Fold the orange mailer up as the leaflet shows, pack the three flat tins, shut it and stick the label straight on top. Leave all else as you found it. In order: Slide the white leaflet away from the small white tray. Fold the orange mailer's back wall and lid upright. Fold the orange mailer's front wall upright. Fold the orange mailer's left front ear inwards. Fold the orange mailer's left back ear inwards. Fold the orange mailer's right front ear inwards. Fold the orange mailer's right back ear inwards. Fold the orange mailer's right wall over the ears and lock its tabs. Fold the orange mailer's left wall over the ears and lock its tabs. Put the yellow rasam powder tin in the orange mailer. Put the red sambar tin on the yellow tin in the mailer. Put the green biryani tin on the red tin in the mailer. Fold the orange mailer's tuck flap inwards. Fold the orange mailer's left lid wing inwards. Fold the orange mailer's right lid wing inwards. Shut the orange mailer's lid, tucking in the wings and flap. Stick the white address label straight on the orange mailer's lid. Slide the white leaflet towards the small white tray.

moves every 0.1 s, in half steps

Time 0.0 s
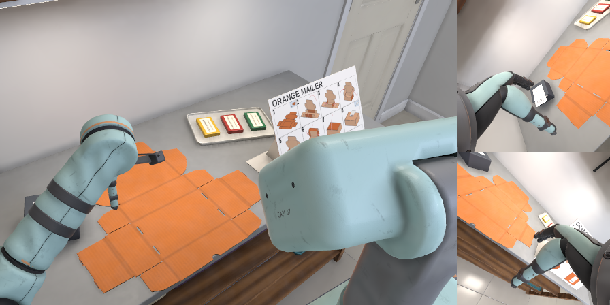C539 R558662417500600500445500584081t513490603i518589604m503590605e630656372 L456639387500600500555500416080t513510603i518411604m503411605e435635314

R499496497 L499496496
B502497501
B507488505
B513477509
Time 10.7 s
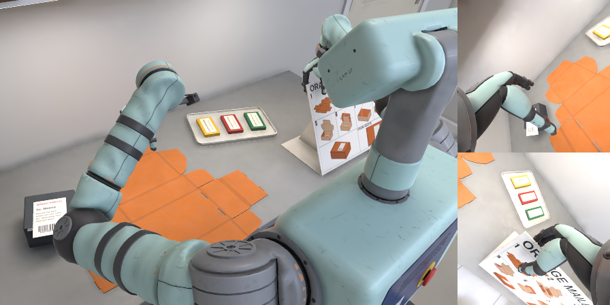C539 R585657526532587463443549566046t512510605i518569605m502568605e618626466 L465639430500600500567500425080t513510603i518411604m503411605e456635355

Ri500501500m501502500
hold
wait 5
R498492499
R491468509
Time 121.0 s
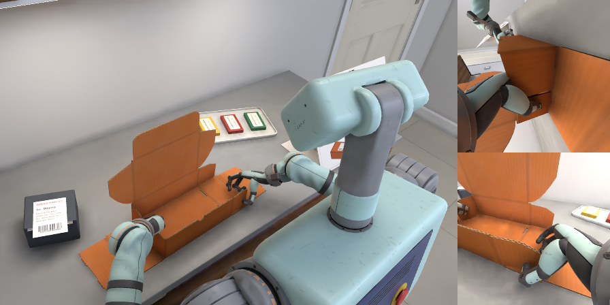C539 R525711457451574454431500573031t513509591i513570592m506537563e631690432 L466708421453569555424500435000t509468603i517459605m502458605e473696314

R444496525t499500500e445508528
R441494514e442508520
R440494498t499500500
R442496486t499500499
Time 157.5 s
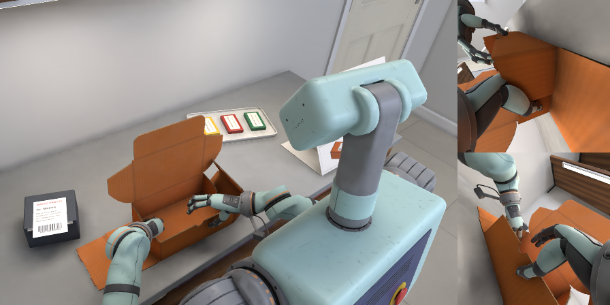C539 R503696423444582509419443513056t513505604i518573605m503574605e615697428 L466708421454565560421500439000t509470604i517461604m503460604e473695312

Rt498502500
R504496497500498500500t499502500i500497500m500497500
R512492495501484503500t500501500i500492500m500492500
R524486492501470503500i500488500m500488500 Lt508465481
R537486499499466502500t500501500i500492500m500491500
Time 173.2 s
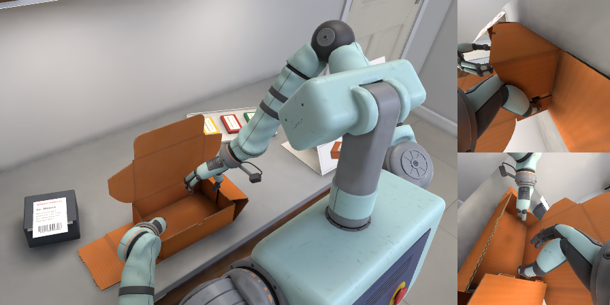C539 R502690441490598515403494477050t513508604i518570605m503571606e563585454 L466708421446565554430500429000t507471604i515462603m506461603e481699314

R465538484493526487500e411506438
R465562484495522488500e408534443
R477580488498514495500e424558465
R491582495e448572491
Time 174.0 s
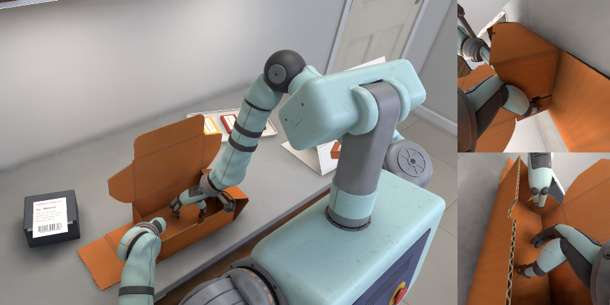C539 R495712438499599512400500494050t513508604i518570605m503571606e541599444 L466708421446565554430500429000t507471604i515462603m506461603e481699314

R504516497
hold
Ri501502501
hold
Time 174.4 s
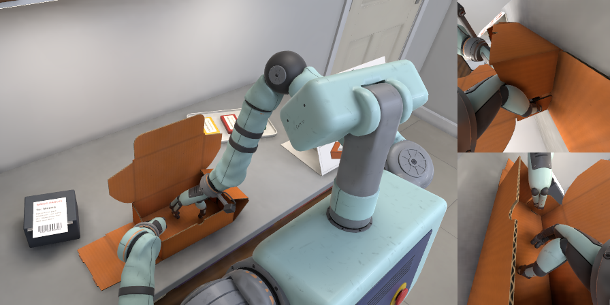C539 R495712438499599511400499494050t512507604i517569605m503571606e541600444 L467708421446565554430500429000t507471604i515462603m506461603e481699314

R504508500t501503501i501499501m500497500 Lt506474489i501511494m498509495
R498478495t501506500i501496500m500498499 Lt508465481i500517489m499512492
R492440489t501516498i501490499m500495499 L500502500504500505500t508464480i499518489
R491408486t502524495i500484497m500492498 Li499516491m500511493
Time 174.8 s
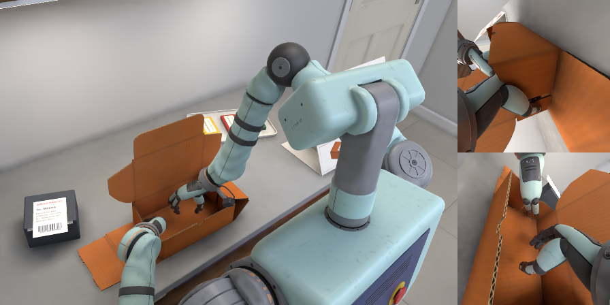C539 R493704437500599511400500494034t513518604i518562605m503567605e542594441 L466708421445564554430500429000t507471604i517463603m504460604e481700314

R498400487499498502500t500497500i500503500m500500501 Lt509464480i498514492m501510494
R514412503498496512500e553438507
R533432519496494525500m500504501
R544452528495492531500
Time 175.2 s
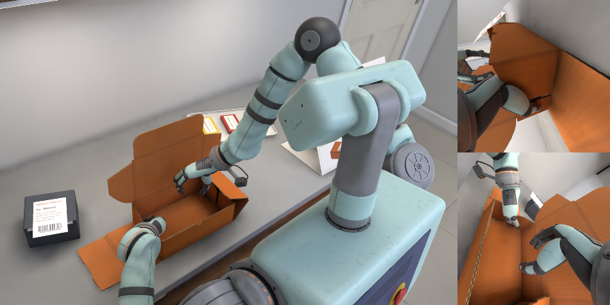C539 R497686438486599510401487490042t513513604i518567605m503567606e554580443 L466708421446564554430500429000t507470604i518462604m503460604e481699314

R550470530496492534500 Lm502510494
R550482530496492534500e607542592
R548488530494492533500e626568595
R546492529496492534500e639582584
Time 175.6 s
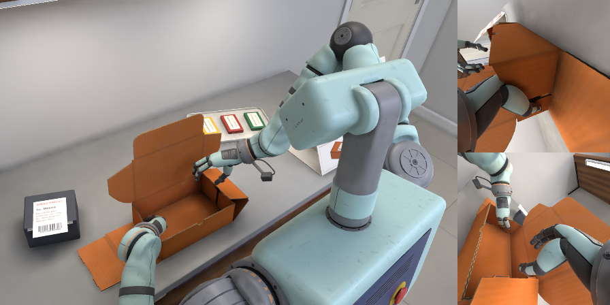C539 R506682444461592505409462485044t513511604i518568605m503568605e578588462 L467708421445564554430500429000t507470604i518462604m502460604e481699314

R546496529496492534500e638594563
R545500530496492534500e633602543
R544500532497492537500e625596525
R546504533498492535500e602582508 Le504502497
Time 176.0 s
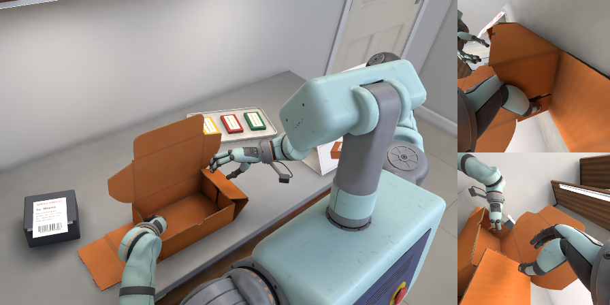C539 R515681451438579500423439481044t513511604i518568605m503568605e606607472 L467708421445564554430500429000t507470604i518462604m502460604e481700314

R544508532496492534500e571562499
R542524528496492534500e536556501
R539544525497492532500e506560505
R531564518498492526500
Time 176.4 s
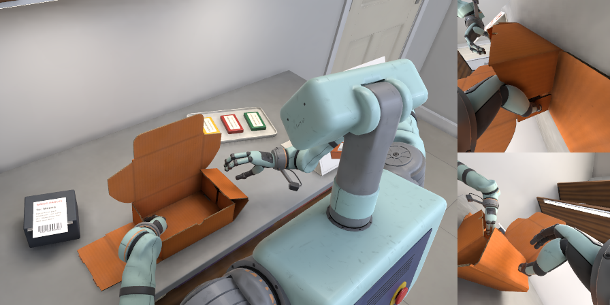C539 R524688457421562493441422479044t513511604i518568605m503568605e616620472 L467708421445564554430500429000t508470604i518462604m502460604e482699314

R519574510497494519500
R501554498497498514500
R483526484500500509500
R472500476507500495500
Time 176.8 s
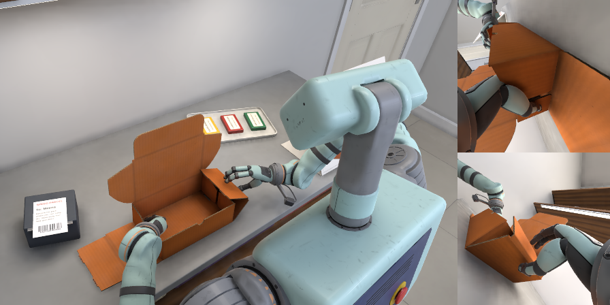C539 R523698456417554491448417478044t513511604i518568605m503568605e611633474 L467708421445564554430500429000t508470604i518462604m502460604e482699314

R471482474514500482500
R471478474518500478500
R470482475519500476500e480462503
R470484475517500480500
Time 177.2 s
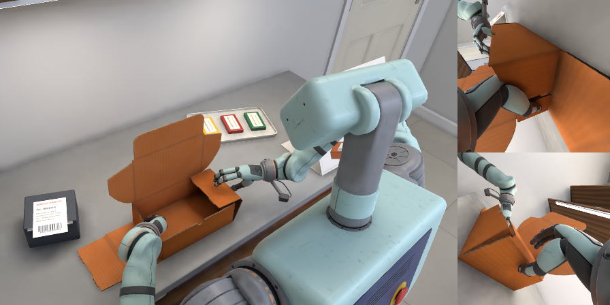C539 R516695451427568500436430468045t513510604i518568605m503568605e608627474 L467708421445564554430500429000t508470604i518462604m502460604e482699314

R474488477516500486500
R483492484509500491500
R495496493t500502500 Lt507465481i498515491m502511493
hold
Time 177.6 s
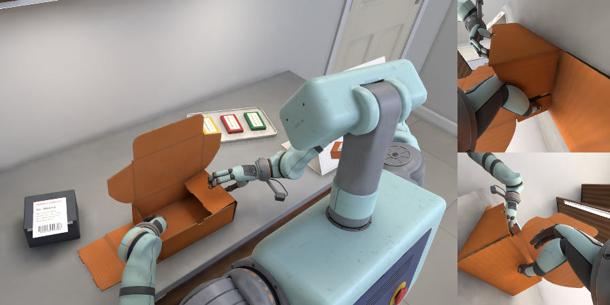C539 R513694449430572504432436464046t512509604i518568605m503568605e606624474 L467708421445564554430500429000t508470604i517462604m503460604e482699314

Rt500503500
R498498499503498499500t501502500i500497500m500497500 Lm501512492
R498504499515496497500i500495500m500495500
R498510499526494493500t500501500m500495500
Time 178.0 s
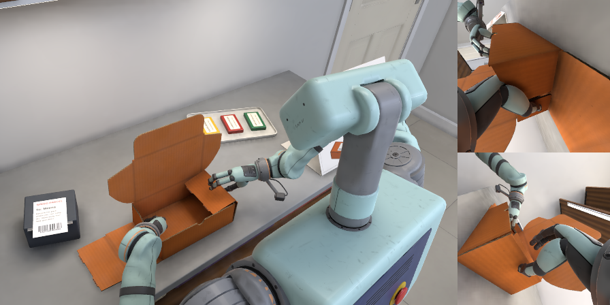C539 R513695449432573508432440458042t513510604i518564605m503564605e606624474 L467708421445564554430500429000t508470604i517462604m503460604e482699314

R496512498531494492500i500495500m500495500
R492514498534494491500t500501500i500501500m500499500
R489516499535494489500t501511499i500496499m500498499
R491516500535496489500t501512499i500495499m500498499
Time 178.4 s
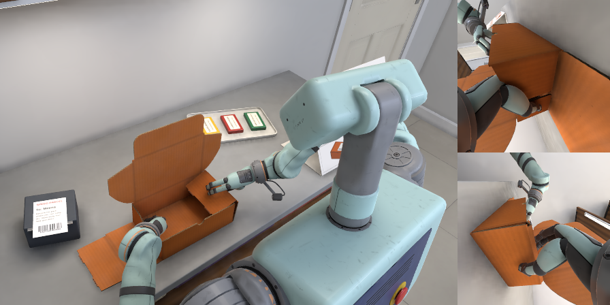C539 R512699450436573524430459441035t513514604i518562605m503561605e602623475 L467708421445564554430500429000t507470604i517462604m503460604e482699314

R493516501534496491500t501511499i500493499m500497499
R492518503533494488500t500509499i500492499m500496500
R490520506525492479500t500508499i500492499m500496500
R491522509514492473500t500509499i500492499m500495500
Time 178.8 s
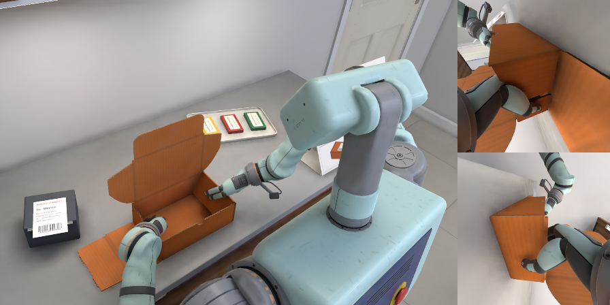C539 R511704452444574536430481431022t512521604i518554604m503557604e594619475 L467708421445564554430500429000t508470604i517462604m503460604e482699314

R492520507495492475500t501510498i500493499m500495499
R493514505478494477500t502512497i499494499m500495499
R495510502473496479500
R493512501473498482500t502507499i500499500m500499500
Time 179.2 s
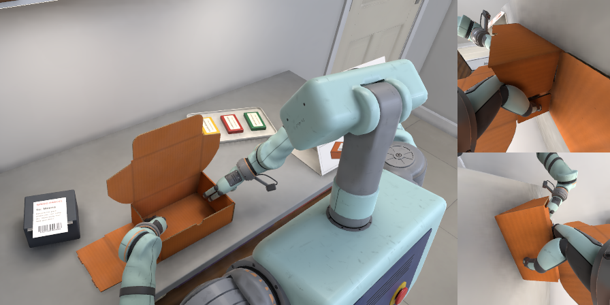C539 R510707452456587522431482430013t512525603i517549603m504551604e594621475 L467708421445564554430500429000t508470604i517461604m503460604e482699314

R497510505480500487500t502502500i500502501m500501501
R501504507492502494500t501499501i501503501m500502501 Li498517490
Rt500499501i500501501m500500501
hold
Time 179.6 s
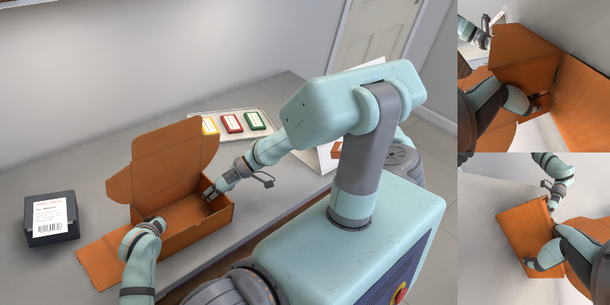C539 R510709453460590517429481432016t513525604i518553605m503553605e602632475 L466708421445564554430500429000t508470604i518461604m503460604e482700313

Rt500494501i500507501m500507501
Ri500509500m500508500
Ri500509500m500507500
Rm500502500
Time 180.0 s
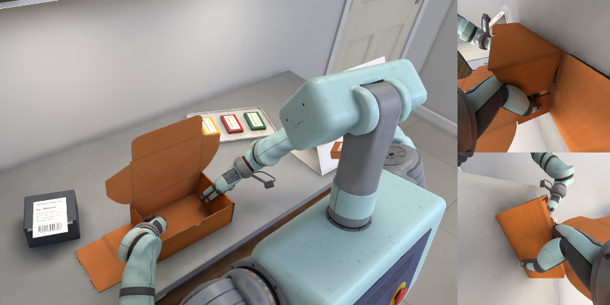C539 R510709453460590517429481432029t513519605i518562605m503561605e602633475 L467708421445564554430500429000t508470604i518461604m503460604e482700314

R501498498
Ri500498500
Ri500497500
Rt500506500i500495500
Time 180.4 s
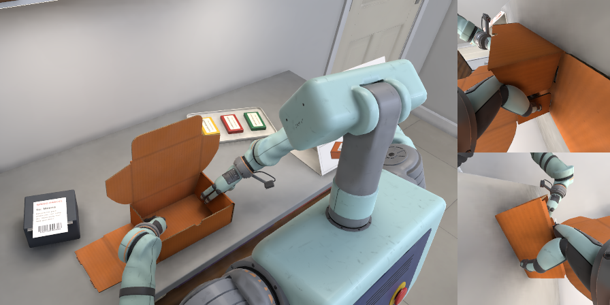C539 R510709453460590517429481432030t513519605i518562605m503561605e602632475 L467708421445564554430500429000t508470604i518461604m503460604e482700314

R501498498500502500500t500505500i501500500
R501496498t500505500i500501500
Rt500504500
R501494498t500504500
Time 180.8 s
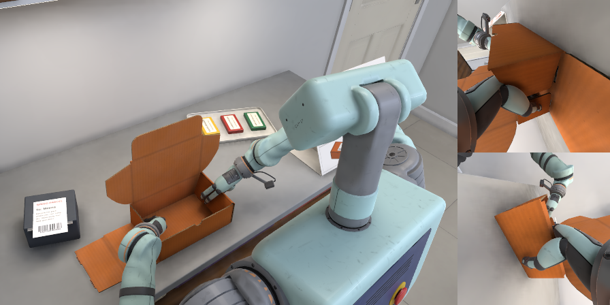C539 R510709453460590517429481433024t513525605i518563606m503561606e601631475 L466708421445564554430500429000t508470604i518461604m503460604e482700314

R501492498t500504500
Rt500505500
Rt501512496i500491498m500495498
Rt502525489i500482495m500490497
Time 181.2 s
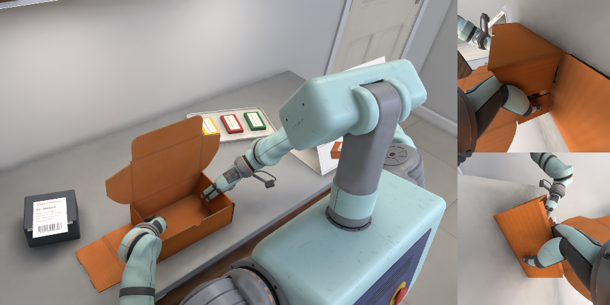C539 R510708453460590517429481433017t513529604i518559605m503558605e601630475 L467708421445564554430500429000t508470604i518461604m503460604e482700314

Rt504534481i499476492m500486495
Ri499483494m500491497
Rt504529483i499486495m500493498
hold
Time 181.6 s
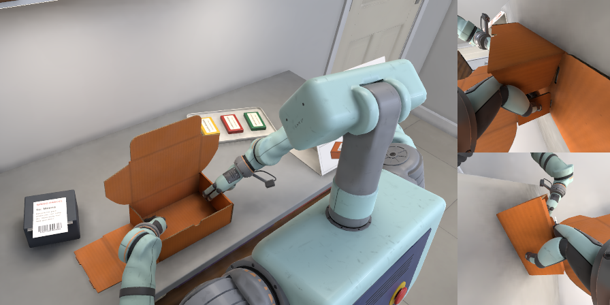C539 R510708454461590517428482433004t513535602i517551603m503552603e601630475 L466708421445563554430500429000t508470604i518461604m503460604e482700313

hold
hold
R502496496
R505498498
R509502500 Lt506466481
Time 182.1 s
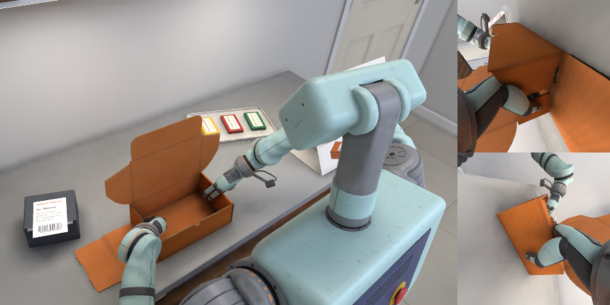C539 R511709454461590517428482433004t513535602i516551604m503552604e602631475 L466708421445564554430500429000t508470604i518461604m503460604e482700313

R508502502t504527484m501492496
R507506499
R504510497
R502514496
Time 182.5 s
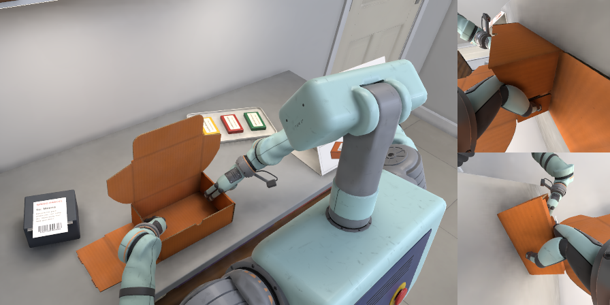C539 R512709455461590517428482433003t512536602i516551604m503552603e604633474 L466708421445564554430500429000t508470604i518461604m503460604e482699314

R502518496
R502522496i501484493m500493497
R502524496
R502526496
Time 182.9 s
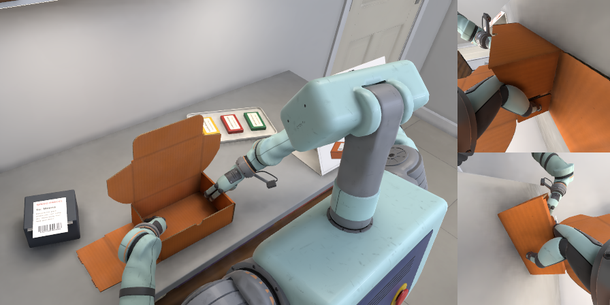C539 R512709455461590517428481433003t512536602i518551604m503552603e604634474 L467708421445564554430500429000t508470604i518461604m503460604e482699314

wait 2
Rt505525486i498486494m501493498
R502526496t505524487m501494498
Rt505523487i499487495 Lm501513491
Rt505522488
Ri500487495
hold
Rt504521489i499488495m500494498
hold
Rt503516493i499491497m500496499
Rt501506498i500497499m500498499
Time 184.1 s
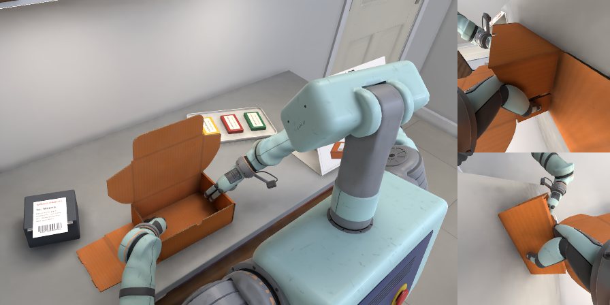C539 R512710455461591517427481434004t511536602i518552604m503553604e604634474 L466708421445564554430500429000t508470604i518461604m504460604e482699314

R502528496t500499500i501500500m501500500
Ri501501500m500501500
R502528496
hold
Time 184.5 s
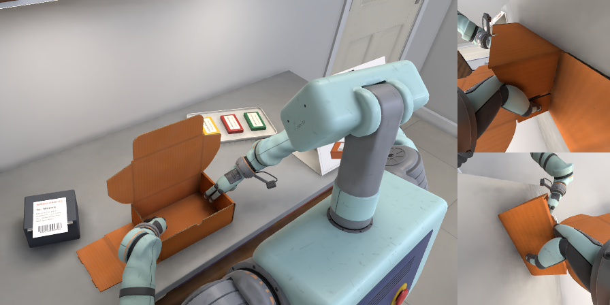C539 R512710454461591515428480434008t511533603i519554604m503554604e605636474 L467708421445564554430500429000t508470604i518461604m504460604e482700314

R503528499
Rm500499500
Rt502504499i499499500m500498500
Rm500497500
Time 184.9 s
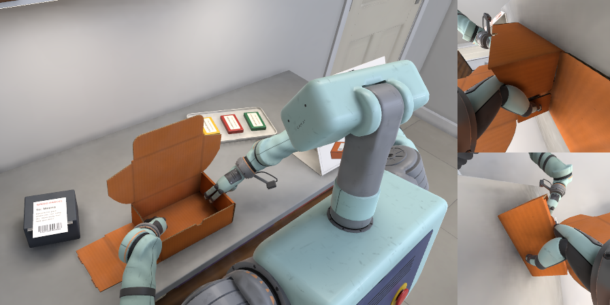C539 R512710454461591514428480433008t510532603i518553604m503553604e606637474 L467708421445564554430500429000t508470604i518461604m504460604e482700314

Rt502505498
Ri500499500
Rt503506498m500498499
R501526503t503503498i501502500m501501499
R501520503t503491500i500511501m501508500
R501514503t503486501i500515501m501511500
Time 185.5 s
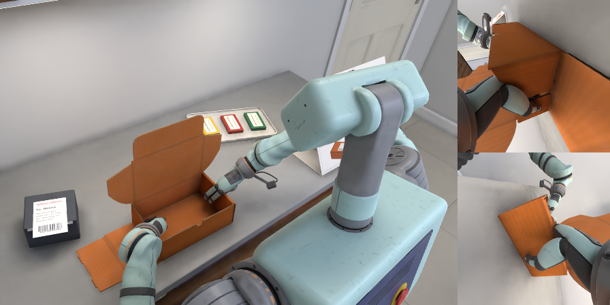C539 R512710453461591514428480433017t513528602i518559605m504556604e605637474 L467708421445564554430500429000t508470604i518461604m504460604e482700314

R501506503t503484502i499515501m500509501
R499498502t500490502i499511500e489478503
R499492502e489476503
R499488502
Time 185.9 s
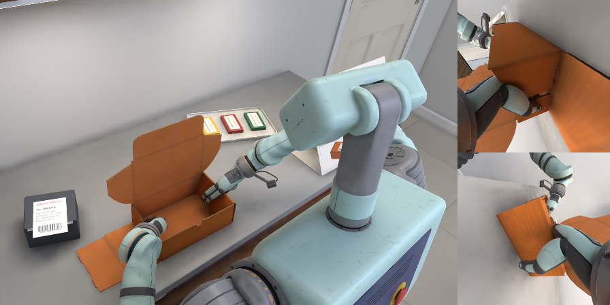C539 R512709454460590516429480433040t514516604i517572605m504564605e604634474 L467708421445564554430500429000t508470604i518461604m504460604e482700313

R500486500t499500500i500496500
R500488500i500493500m500498500
Ri500492500
R501496498i500494500m499497500
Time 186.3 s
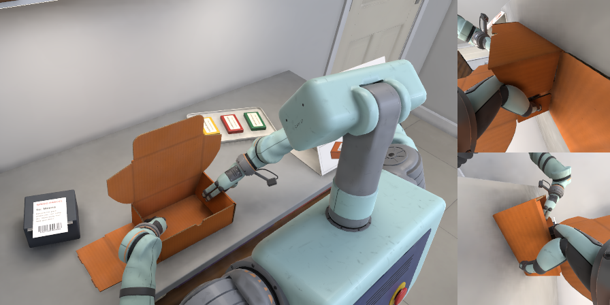C539 R511707454460590517429481432037t513516604i517566605m504564605e604631475 L467708421445564554430500429000t508470604i518461604m504460604e482700313

Ri500496500
Ri501496500m500497500
hold
Ri500497500
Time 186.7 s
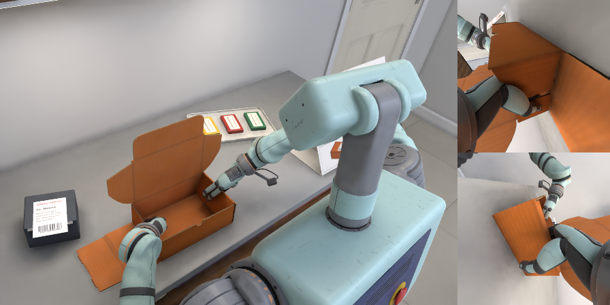C539 R511707454460590517429481432034t513516604i518563605m503562605e604631475 L467708421445564554430500429000t508470604i518461604m504460604e482700313

Ri500497500
hold
hold
hold
L498500499502500501500
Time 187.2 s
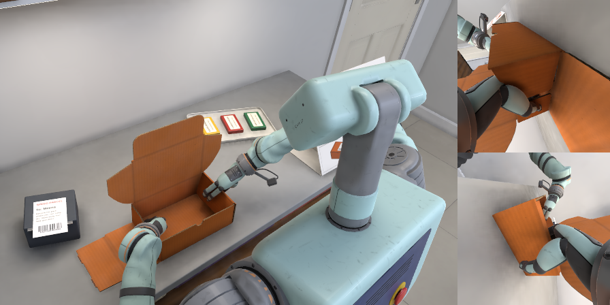C539 R511707454460590517429481432034t513516604i518562605m504562605e604631475 L467708421445564554430500429000t508470604i518461604m504460604e482700313

Rm499500500 L497500501500500500500
hold
Ri499498500m500501500
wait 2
L498498499500500500500
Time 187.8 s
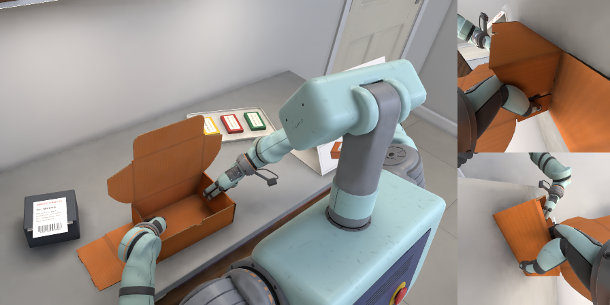C539 R511707454460590517429481432034t513516604i517562605m503562605e604631475 L466708421445564554430500429000t508470604i518461604m504460604e482700314

Ri500499500 L497496501498500499500
hold
R501498498
L501498498
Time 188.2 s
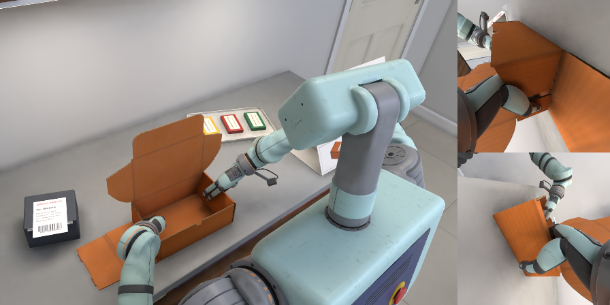C539 R511707454460590517429481432034t513516604i517562606m503562605e604631475 L466708422446565553430500429000t508470604i518461604m504460604e481699314

hold
Ri501499500
hold
L502498496
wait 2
L499498497
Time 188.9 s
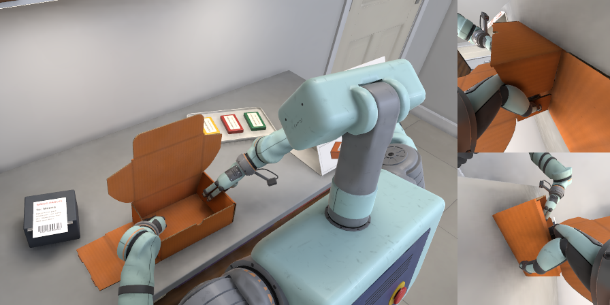C539 R511707454460590517429481433034t513516604i518562606m503562605e604631475 L466708421446565553430500429000t508470604i518461604m504460604e481699314

Ri500499499
hold
L501498498
R500498496t500505500i499500500m500495500
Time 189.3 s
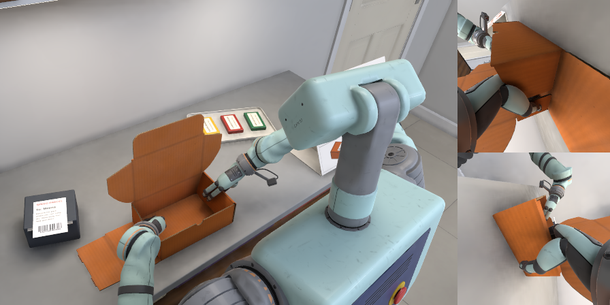C539 R511707454460590517429481433034t513516604i518563605m503562605e604631475 L466708421446565553430500429000t508470604i518462604m504460604e481699314

R499500493500502500500
R502500492t500505500i500501500m500495500
R501500494500502500500t500504500m500500499
Rt500504500
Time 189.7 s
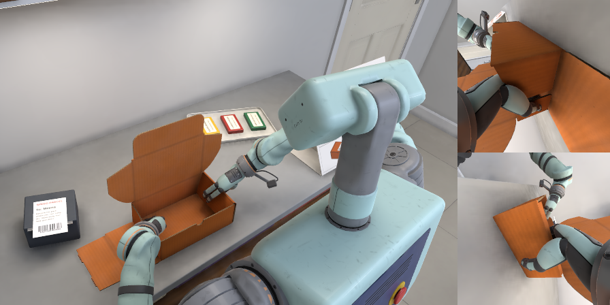C539 R511708453460590517428481434027t513522604i518564605m503560605e602628475 L466708421446565553430500429000t508470604i518462604m504460604e481699314

R501502498t500504500 Lt507467482m501514490
Rt500504500
Rt500503500m501500500
R500498496t499504500
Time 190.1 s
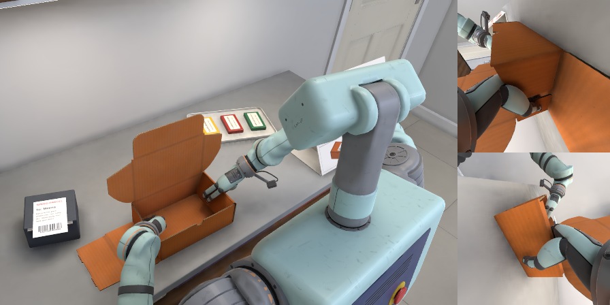C539 R511708454460590517428481434024t513526604i518564605m504562605e602629475 L466708421446565553430500429000t507470604i518462604m503460604e481699314

hold
Rt500504500
Rt501505498i500496500m500498500
Rt502518492i499487498m500493498
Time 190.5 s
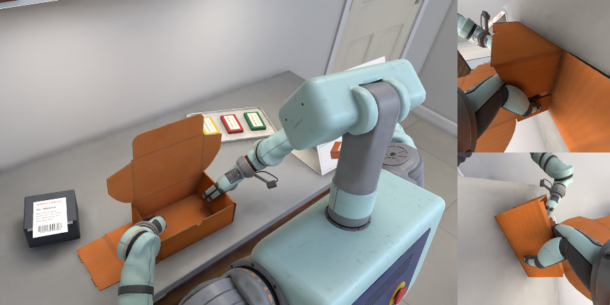C539 R511708453460590517428481434020t513529604i518562605m504561605e601628475 L466708421446565553430500429000t507470604i518462604m503460604e481699314

Rt504529484i499479494m500488496
Rt504530483i499480493m500488495
Rt504527485i500485495m500492498
Rt504527485i500488496m500495499
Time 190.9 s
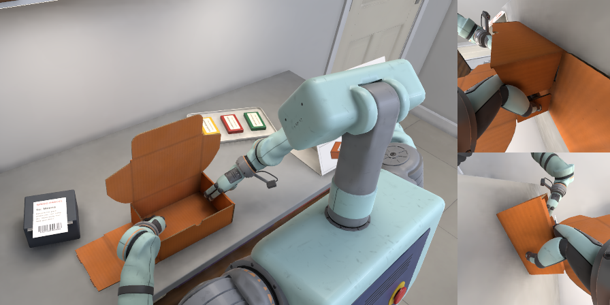C539 R511709454461590518427481434004t513536602i517552603m504553603e601628475 L466708421446565553430500428000t508470604i518462604m503460603e481699314

Rt504528484m500494499
Ri499486495m500493498
Rt504528483m500492497
R500496491
R500500491499498502500
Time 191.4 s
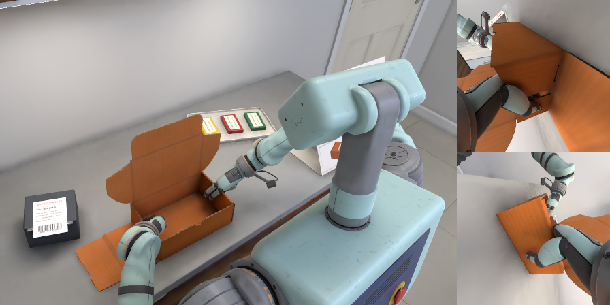C539 R511709454461590518427482434004t513536602i516552604m504553604e601627475 L466708421446565553430500428000t508470604i518462604m503460603e481699314

R501504494
R501508494
R501512494
R501516494
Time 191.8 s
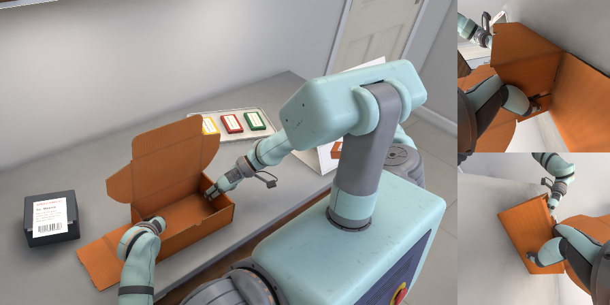C539 R512709454461590518427482434003t512536602i516552604m504553603e602630475 L466708421446565553430500428000t508470604i518462604m503460603e481699314

R501520494
R501524494i501485494
R501526494
R501526494
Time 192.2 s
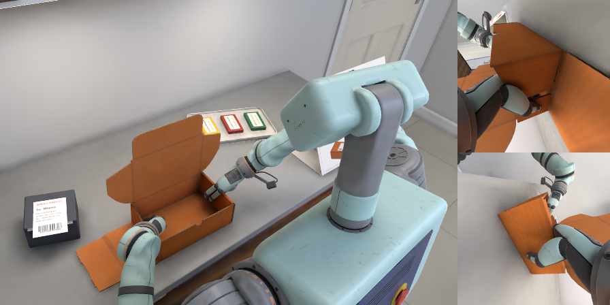C539 R512710454461590517427481434003t511537602i518552604m504553603e602632475 L466708421446565553430500428000t508470604i518462604m503460603e481699314

R501526494
R501526494
hold
hold
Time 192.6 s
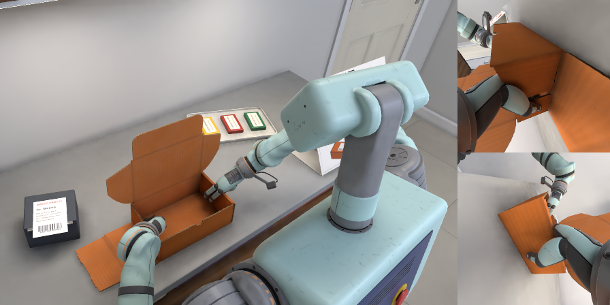C539 R512710454461591518427481435003t511537602i518552604m504553604e602632475 L466708421446565553430500428000t508470604i518462604m503460603e481699314

hold
hold
R501526494t505522489i499489496m500495498
R501528494t504517492i499492497m500496499
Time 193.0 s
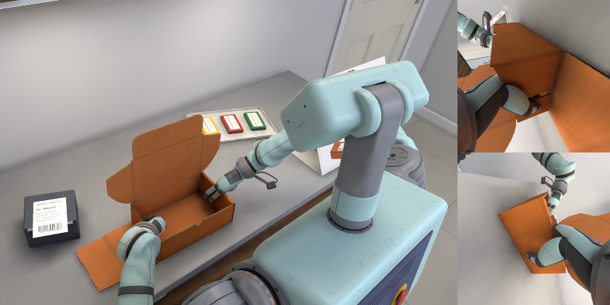C539 R512710454461591518427481435003t511537602i518552604m504553604e602632475 L466708421446565553430500428000t508470604i518462604m503460603e481699314

Rt504514494i499495498m500497499
R501530494t503512496i500496499m500498500
Rt503510497i500497500m500499500
R501530494t503509497i500498500
